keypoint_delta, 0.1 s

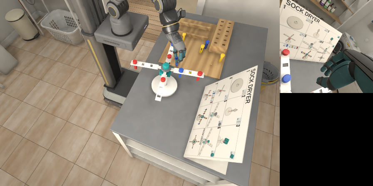R 118 564 489, 0 100 -1, 40 -1 -92, 13, tips 13 26 104, 18 53 106, 4 52 105. Base. Camera 1717, -6 87 49, 100 7 0

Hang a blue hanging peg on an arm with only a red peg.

R500500500498500504502500496t500495501i500507501m500498498 B500500500
